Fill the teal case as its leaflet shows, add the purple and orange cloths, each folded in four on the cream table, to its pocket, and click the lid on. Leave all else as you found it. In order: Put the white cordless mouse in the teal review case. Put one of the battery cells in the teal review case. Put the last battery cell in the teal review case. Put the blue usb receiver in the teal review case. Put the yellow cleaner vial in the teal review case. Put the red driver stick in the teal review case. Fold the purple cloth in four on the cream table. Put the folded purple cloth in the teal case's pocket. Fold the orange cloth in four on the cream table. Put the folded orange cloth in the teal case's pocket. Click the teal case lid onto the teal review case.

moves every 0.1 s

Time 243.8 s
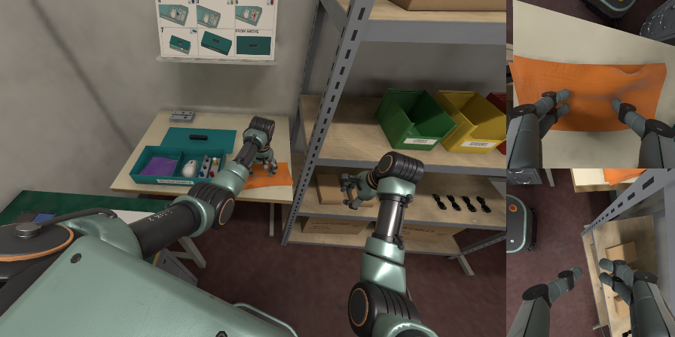C550 R578648342489595528522475594024t500479646i512520646m488520647e558619255 L505666381502600500401502488059t500539645i512463647m488462647e470606309 E522550

L499515499
L499508499
hold
Li500499500
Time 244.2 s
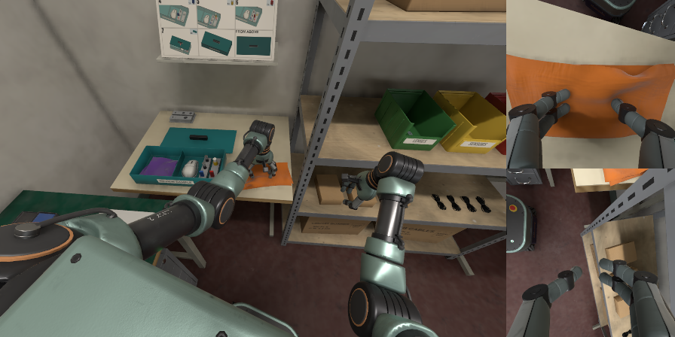C550 R578648342489595528522475594024t500479646i512520646m488520647e558619256 L505668382502600500401502488059t500539645i512463647m488462647e471606310 E522550

hold
Lt500496501i500504500m500504500
Lt500495500i500505500m500505500
Li500505500
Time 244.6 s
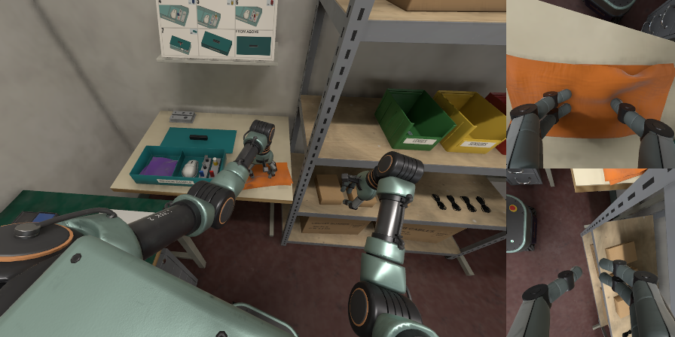C550 R578648342489595528522475594024t500479646i512520646m488520647e558619256 L505668382501600500401501488056t500538646i512465647m488464647e471605310 E522550

Lt500495500i500505500m500505500
Lt500495500i500505500m500505500
Lt500495500i500505500m500505500
Lt500495500i500506500m500506500
Lt500495500i500506500m500506500
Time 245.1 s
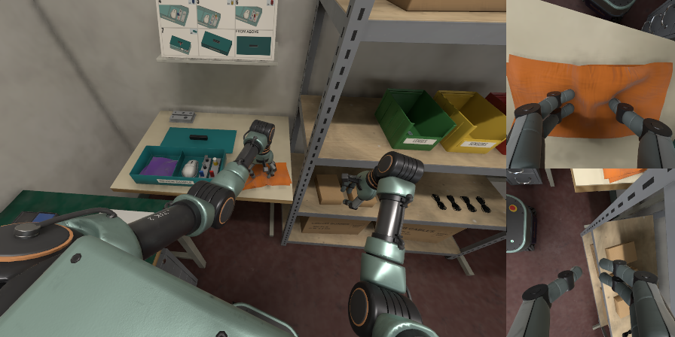C550 R578648342489595528522475594024t500479646i512520646m488520647e558619256 L505668382501600500401501488048t500535646i512470647m488469647e471605310 E522550

Lt500495500i500506500m500506500
Lt500495500i500506500m500506500
Lt500495500i500506500m500506500
Lt500495500i500506500m500506500
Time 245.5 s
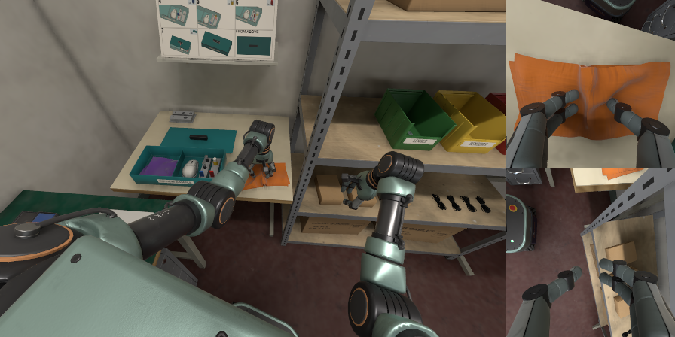C550 R578648342489595528522475594024t500479646i512520646m488520647e558619256 L505668382501600500401501488039t500532646i512476647m488475647e471605310 E522550

Lt500495500i500506500m500506500
Lt500495500i500506500m500506500
Lt500495500i500506500m500506500
Lt500494500i500506500m500506500
